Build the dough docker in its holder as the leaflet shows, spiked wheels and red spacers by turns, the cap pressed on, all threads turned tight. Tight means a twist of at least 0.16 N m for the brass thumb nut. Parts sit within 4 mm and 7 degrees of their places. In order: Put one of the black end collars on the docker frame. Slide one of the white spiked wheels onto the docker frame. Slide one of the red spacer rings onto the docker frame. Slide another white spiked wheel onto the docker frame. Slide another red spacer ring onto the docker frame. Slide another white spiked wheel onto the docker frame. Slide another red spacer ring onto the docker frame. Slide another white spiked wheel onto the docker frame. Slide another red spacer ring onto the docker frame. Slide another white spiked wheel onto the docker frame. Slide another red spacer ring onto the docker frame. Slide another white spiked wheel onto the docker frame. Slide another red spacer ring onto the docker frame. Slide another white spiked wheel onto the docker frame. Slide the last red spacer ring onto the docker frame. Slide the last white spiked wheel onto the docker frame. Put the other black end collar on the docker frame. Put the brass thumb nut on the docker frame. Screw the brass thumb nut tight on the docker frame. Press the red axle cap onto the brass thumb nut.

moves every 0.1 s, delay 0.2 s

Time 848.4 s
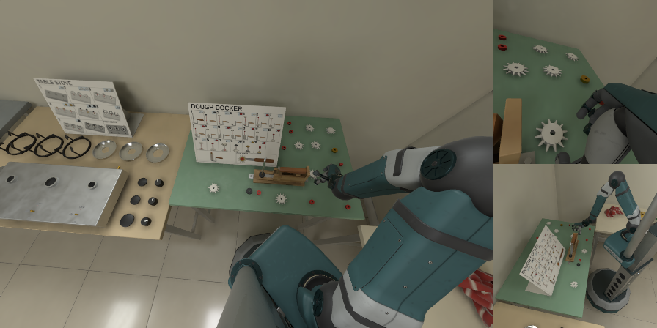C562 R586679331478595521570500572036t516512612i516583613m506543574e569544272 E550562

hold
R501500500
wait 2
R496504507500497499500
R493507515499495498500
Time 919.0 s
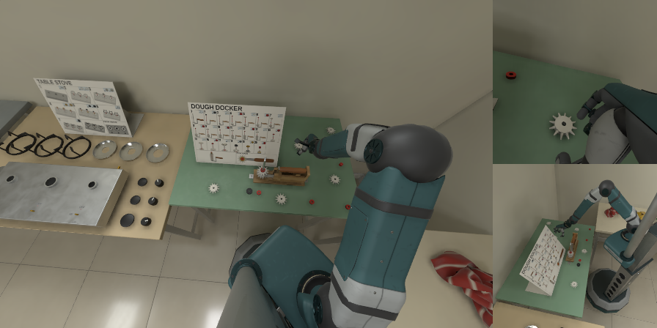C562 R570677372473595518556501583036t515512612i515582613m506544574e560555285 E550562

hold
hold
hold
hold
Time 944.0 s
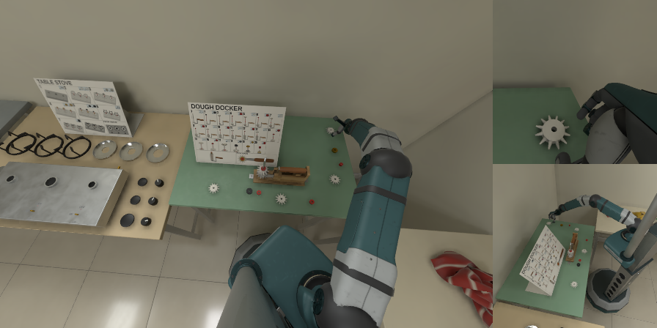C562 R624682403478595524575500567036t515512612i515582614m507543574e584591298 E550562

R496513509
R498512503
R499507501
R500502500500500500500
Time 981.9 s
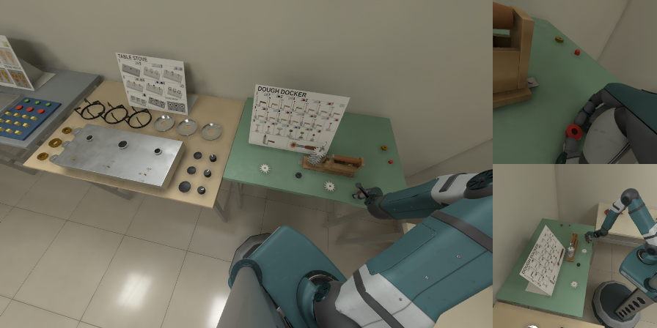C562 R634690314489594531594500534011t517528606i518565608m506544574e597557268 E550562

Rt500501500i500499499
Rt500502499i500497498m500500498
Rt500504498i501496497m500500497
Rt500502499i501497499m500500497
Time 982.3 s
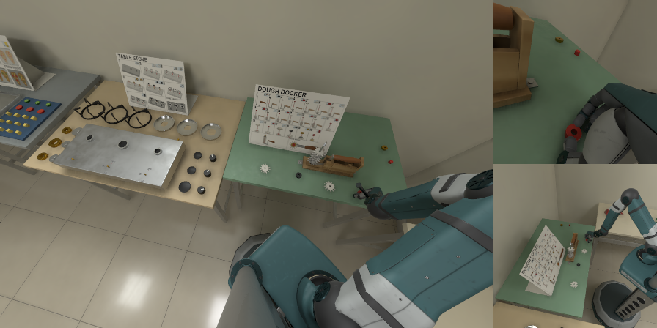C562 R634690314489594531594500534009t517529606i518562608m506544574e597557268 E550562

Rt500500499i500498499m500500497
Rm500500497
Rm500500497
Rt500502500i501497499
R500495500
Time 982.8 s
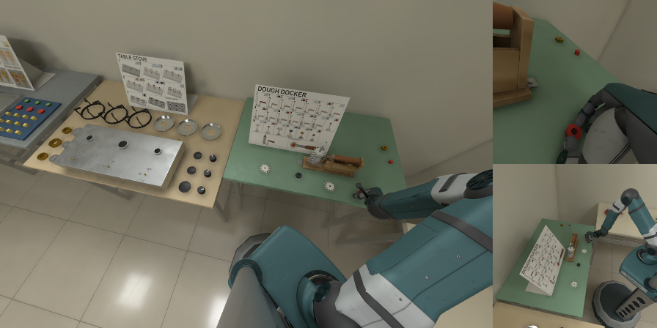C562 R634690314489594531594500534009t518529606i518562608m506544569e597557268 E550562

R499485500500499500500
R492474504500497499500
R479466512500494500500
R468463519500492500500
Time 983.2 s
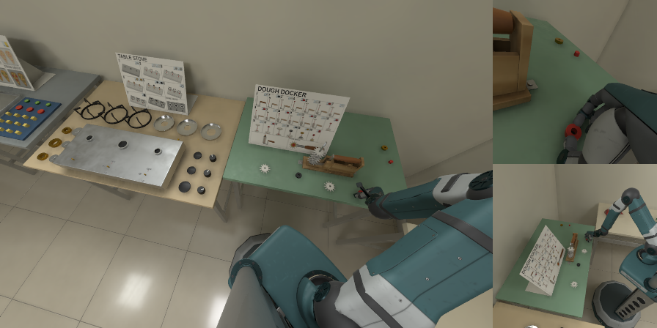C562 R634686314489595530594500534008t518530606i518562608m506544567e593552265 E550562

R462463522500490500500
R459464523500489500500i500496498m500500499
R458463524500489501500t500502499i500495498m500500498
R457463525500489501500t500503498m500500497
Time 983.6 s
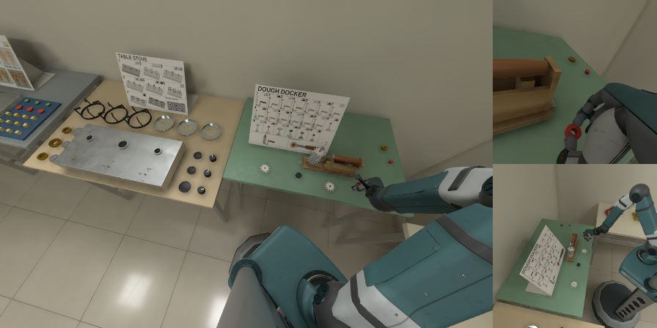C562 R621671321486595529589499546008t518530606i518562608m506544567e580541261 E550562

R456463525500489501500i501494498
R457464525500489500500t500504498i501493497m500501498
R457463526500488500500
R457463526500489500500m500501499
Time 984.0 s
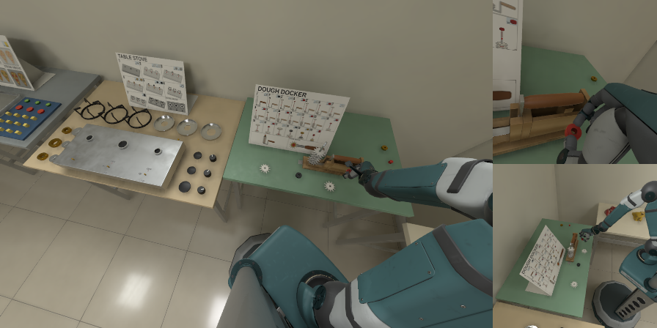C562 R604656330481595526581500559008t518530606i518562608m506544564e567533254 E550562

R457464524500489501500
R463470520500491501500
R472477516500493501500
R482487510500496501500
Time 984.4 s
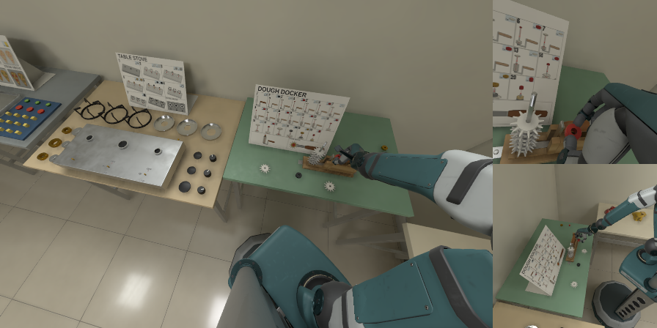C562 R590643338478595523572500569008t518530607i518562608m506545563e560530248 E550562

R491494505
Rt499502498i501495497
Rt499500499i501496498m500499501
Rm500499502
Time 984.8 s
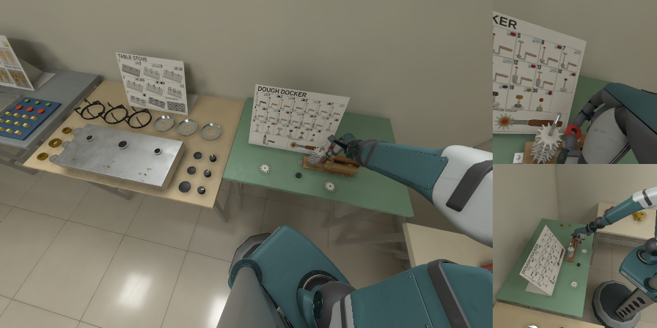C562 R582637342476595522567500574008t518530607i518562608m506545563e557529245 E550562

Rm500499502
R500500502m500500502
R500500511500499500500
R500501521500498500500
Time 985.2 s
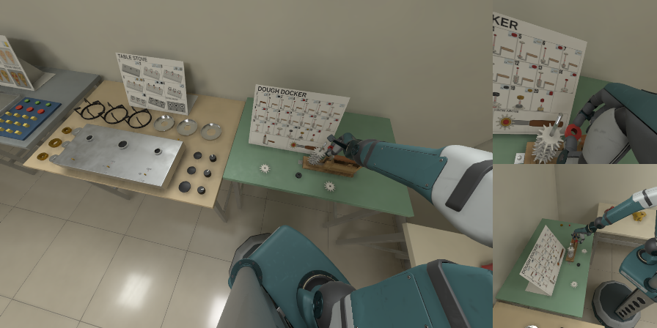C562 R582637342476595522567500574008t518529606i518562608m506544565e557529246 E550562

R501502525
R501504522500499500500
R500507513501499500500
R500509505
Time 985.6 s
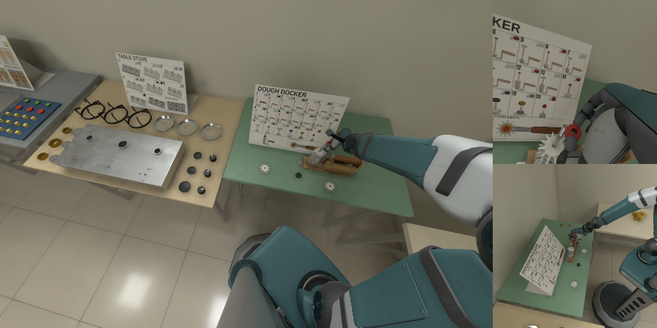C562 R582637350475595521566501575009t517529606i518562608m506544566e558532252 E550562

R500509500
R500510499
R500514500
R500517500
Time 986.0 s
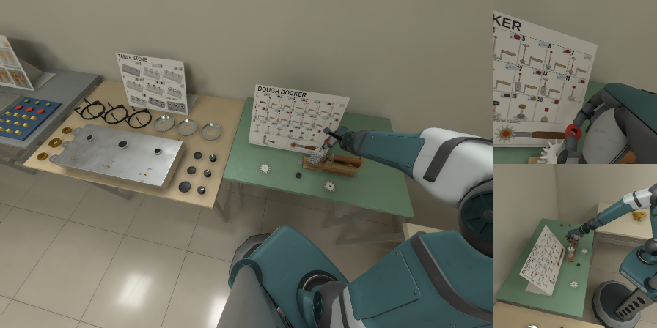C562 R582641353475595521566500576009t517529606i518562608m506544566e559533256 E550562

R500515500
R500511500
R500506500
R500503499t500502499i500497499m500500501
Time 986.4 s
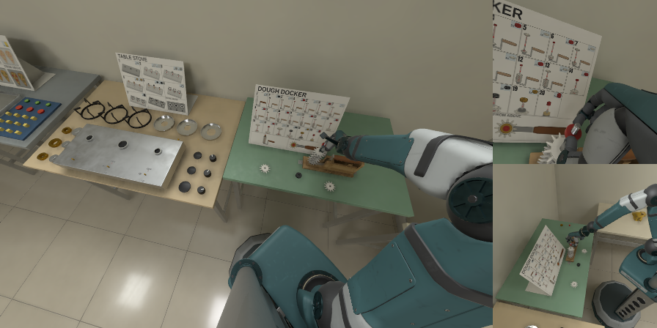C562 R582647353475595521566500576009t517529606i518562608m506544566e560535259 E550562

hold
hold
Rt500501499
R501502500
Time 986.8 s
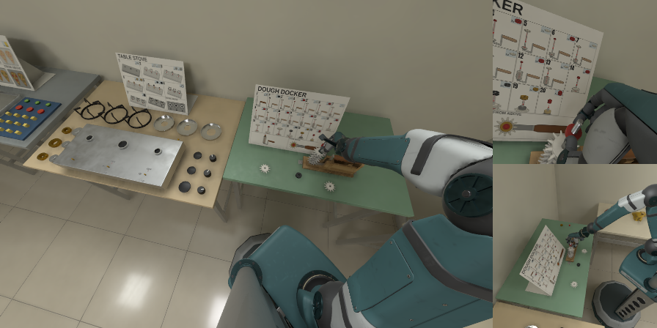C562 R582648353475594522566500576008t518530606i518562608m506544567e561535260 E550562

R501512500
R500522500
R500524500
R500519500i501497499
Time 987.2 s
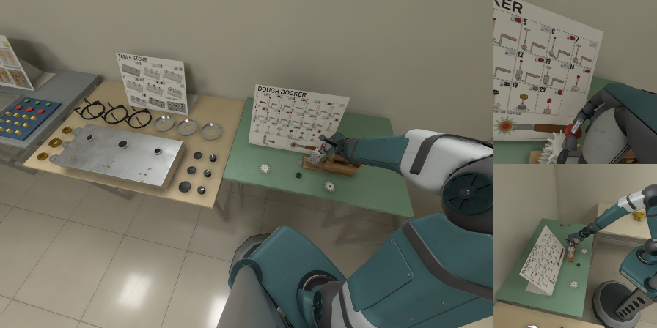C562 R582651353475594522566500575008t518530606i518562608m506544567e562537263 E550562

R500511499t500501500i500499500
Rt500499500i500501500
Rt500496500i500503500
Rt499494501i499505499
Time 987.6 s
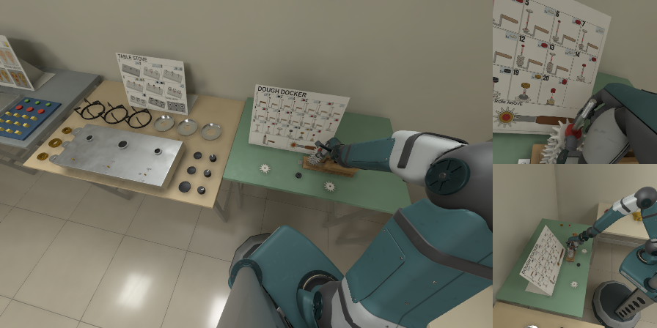C562 R582658353475594522566500576009t518530606i518563608m506544567e563539267 E550562

Rt499496500i499504500
Rt499499500i499504500m500500501
Rm500499503
Rt500501500
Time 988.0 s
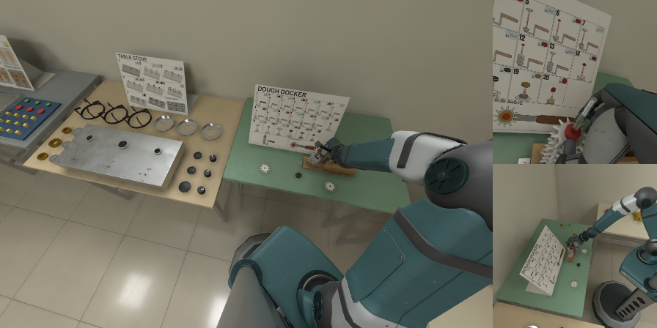C562 R582658353475594522566500576016t517525607i517567608m506544567e563539267 E550562

hold
hold
R501498500
R504490497500501500500
